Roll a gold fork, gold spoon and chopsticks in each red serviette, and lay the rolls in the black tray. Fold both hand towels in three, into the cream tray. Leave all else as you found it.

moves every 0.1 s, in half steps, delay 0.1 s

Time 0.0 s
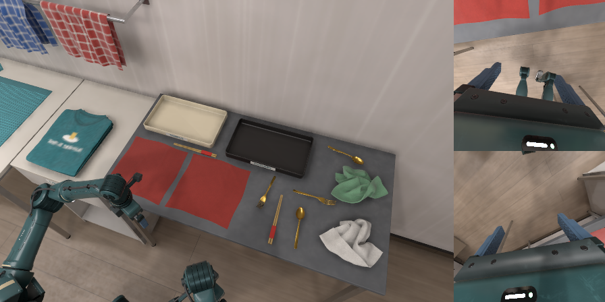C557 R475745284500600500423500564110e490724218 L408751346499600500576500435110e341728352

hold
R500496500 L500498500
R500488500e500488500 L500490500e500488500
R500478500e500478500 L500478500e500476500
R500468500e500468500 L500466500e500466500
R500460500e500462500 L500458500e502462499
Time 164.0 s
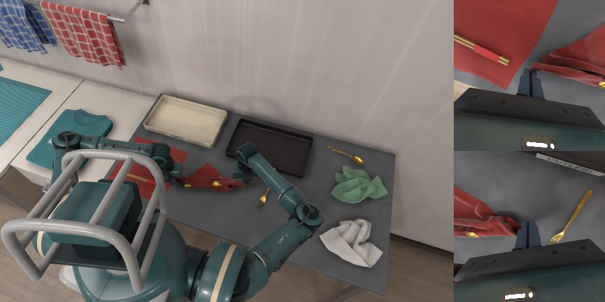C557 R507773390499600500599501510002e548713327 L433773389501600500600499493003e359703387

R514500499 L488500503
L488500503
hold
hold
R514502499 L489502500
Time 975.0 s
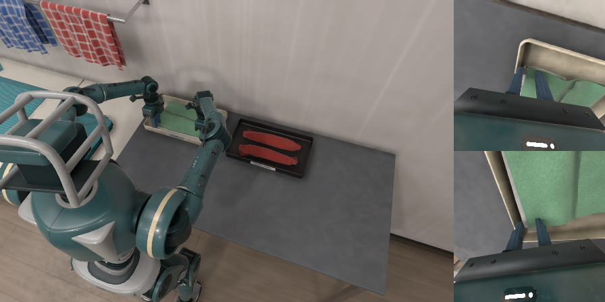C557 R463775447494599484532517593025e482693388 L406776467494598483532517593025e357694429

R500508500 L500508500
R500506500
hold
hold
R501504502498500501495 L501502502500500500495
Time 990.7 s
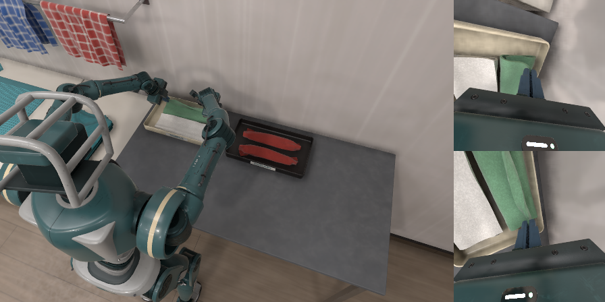C557 R472767479506590542530458586003e485688387 L417767498522590537530458586002e353690429

R504514511506500498500e499522498 L504516509506500500500
R502508506 L502508506504500499500
R503502501502500499500
hold
hold
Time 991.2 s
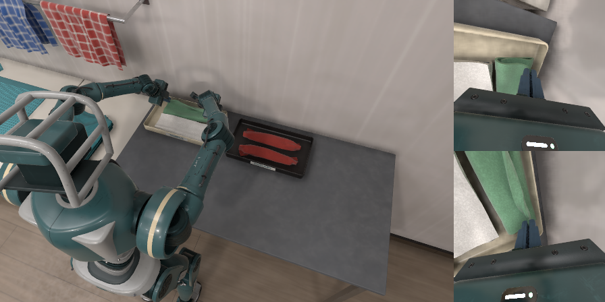C557 R473769481507589546529455584003e484692387 L417770500523589540529454584002e355692429

hold
R499504496496500501500 L501504502499500503500
R497506493492502501500 L501508502497498503500
R494508491489502500500 L503510501497498503500
R494508491489502500500 L503510501497498503500
R494508491492502501500 L501508502497498503500
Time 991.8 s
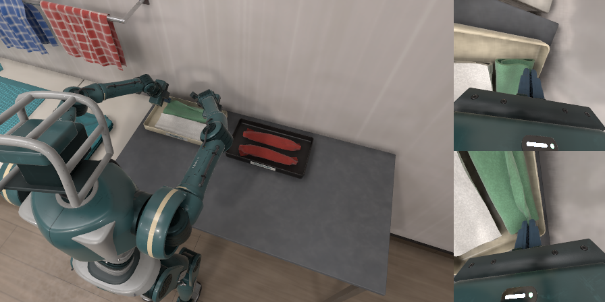C557 R473770479507591541530459586003e482693388 L417771500521590539529457585002e357693429

R495506493494500500500 L501508502497500503500
R499502496496500500500 L500506500499500503500
hold
R498500501
hold
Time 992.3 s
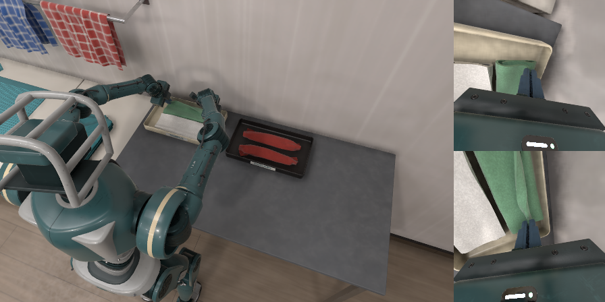C557 R472771478507593536531464588003e480694388 L417773500518591537530459586002e360695428

hold
R501500504 L501498502
R504500509502500499500
R504500511504500499500 L501500502
R504500511506500498500 L501500504
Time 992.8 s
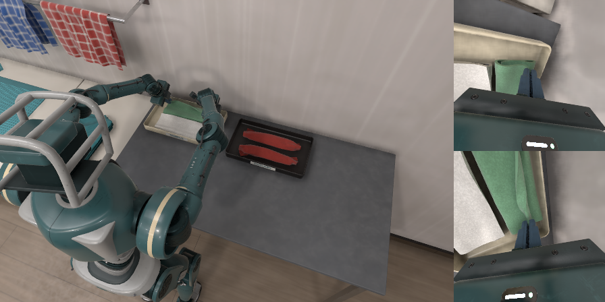C557 R472771479507593536530464588003e479695389 L417773501518591537530459586002e360695428

R504500511506500498500
R504500511506500498514 L501498502500500500514
R504498511506500498504 L501498504500500500504
R504498509506500498500 L501498504502500499503
R503498507506500498504 L501498504
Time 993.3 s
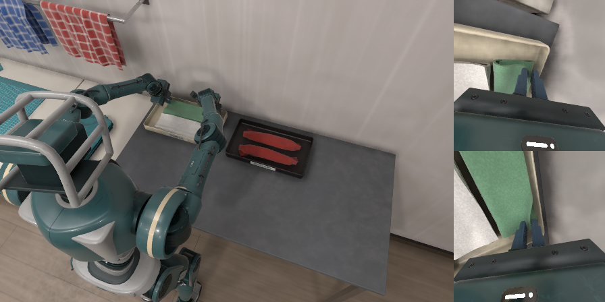C557 R473771482509591541530459586006e478697389 L418773501518591537530459586006e361696428

R502498506506500498512 L500496506504500499511
R502496506 L501494504504500499500
R502494506502500499503 L501492502
R501486504 L501486502502500499500
R501478504 L500478500502500499504
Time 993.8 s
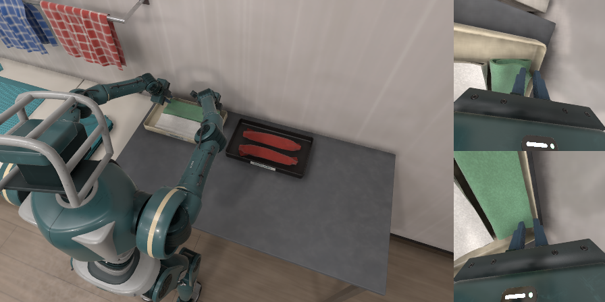C557 R474770483510589544529455584018e478696389 L418771502519590539529457585016e360695428

R501470502 L500470500
R500466500500500500505 L499466498498500501500
R497462493498500501500 L497460493496500501500
R495460483493500505500 L495458481492500501505
R488456470488498509500 L491456471487502501500
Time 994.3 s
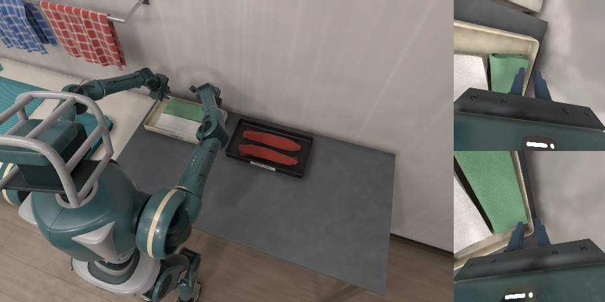C557 R473762483510589544529455585023e480690389 L418763502519590539530457585020e357690429

R487454460485498510505 L487456462484502502500e474458499
R484454455482498509500 L483454457482502503500
R484458453483500511500 L484456455482502503505
R484464459485500510500 L487466462484502502500
R488472468488498507500 L490474469486500501500
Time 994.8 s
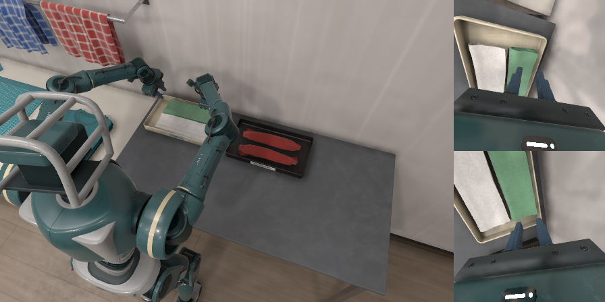C557 R470750473501595532531470590028e488680385 L414751492518595526531470590030e350680429

R493486483493498505500 L493484483
R500496494496500501503
hold
R498500501500500500500
hold
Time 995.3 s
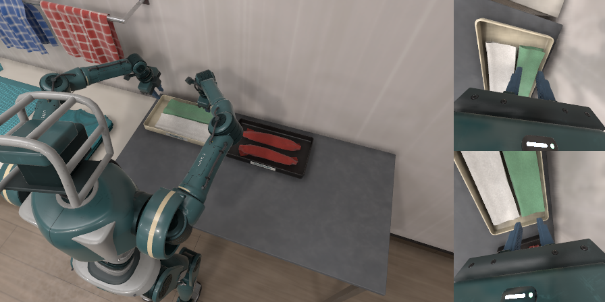C557 R468746468498597526532476592031e490677384 L413747488517596520531476592030e347677429

hold
R501488480498500501507 L491486482496502501508
R500474457494498500514 L481472462495502504515
R498464441492498501500e532454472 L476460449493502505500
R498460434490500502508 L474458444491502506509
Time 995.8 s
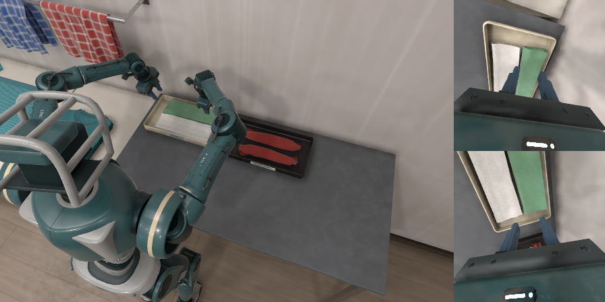C557 R468742462498597523531478593045e496671379 L410743482516597517533478592045e342673428

R499458432487500501500 L470458441490502506500e463458487
R497460428487498501507 L469458437490502506508e459462484
R499462425490498502500 L468458435491502506500
R499464425490498502507 L468462435491502506507
R498466423489498500500 L470466434494502507500
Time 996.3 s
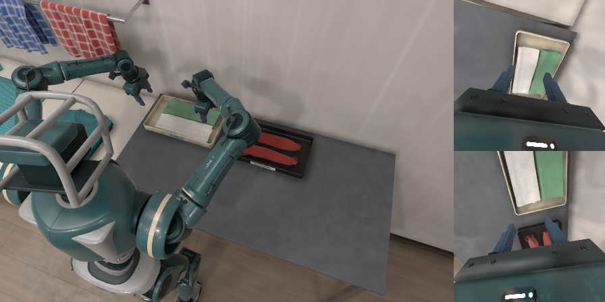C557 R468731443497599514530487595064e505660369 L402731466511599509535487593065e330664424

R499470421491496499507 L469470433494502507506
R499472416493496498500 L467472427494504507500e460478479
R500472412493496498507 L466472423494506507507e458476476
R501472409491496499500 L465474421496504506500e460480475
R500474408491494499506 L465476421496504506507e460484475
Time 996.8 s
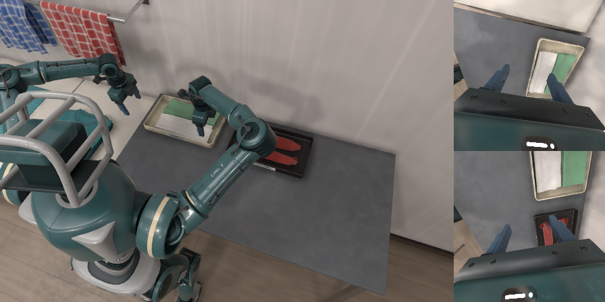C557 R468724423498600508527493596081e512654358 L394724448507600505539493592080e321659419

R499474410493494498500 L466478423494506507500e463488476
R499476415493496498507 L468478424495506504506e465490477
R501480420493496498500 L470480430495504504500e468492478
R500482429495494498506 L473482437495504504507e475492480
R501484442496494500500 L478486449498504505500
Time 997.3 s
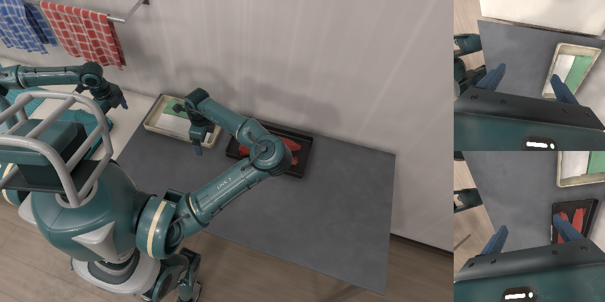C557 R469717399499600503522498598094e519651342 L386717428503600502543497590093e310656412

R501486454496496500500 L482488460497504503500
R501492474 L489494478
hold
L500500500
hold
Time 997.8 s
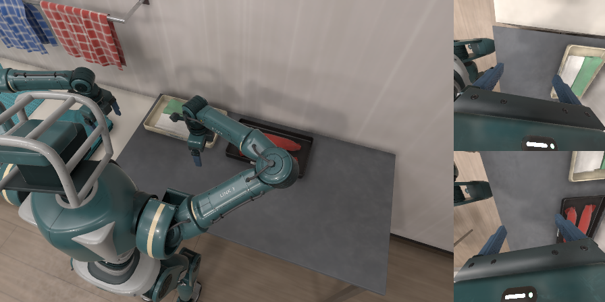C557 R469714389500600500519500598100e522651335 L382715419500600500545500589100e307655409

hold
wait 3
R498500501
hold
hold
hold
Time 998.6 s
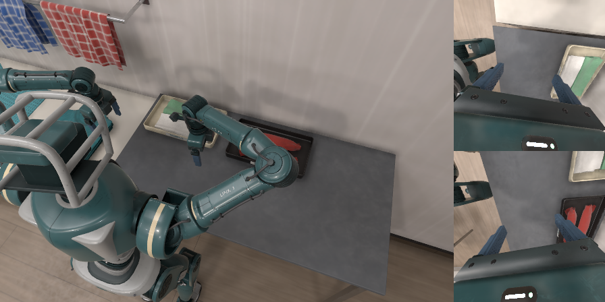C557 R469714389500600500519500598100e522651336 L382715419500600500545500589100e307655409

hold
hold
hold
hold
hold
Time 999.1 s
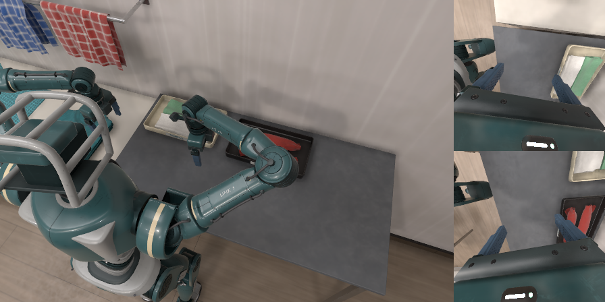C557 R469714389500600500519500598100e522651336 L382715419500600500545500589100e307655409

hold
hold
hold
hold
hold
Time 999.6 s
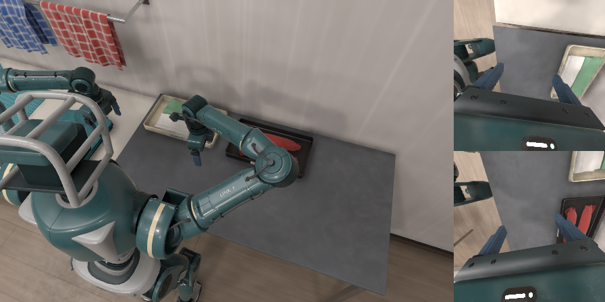C557 R469714389500600500519500598100e522651336 L382715419500600500545500589100e307655409

done
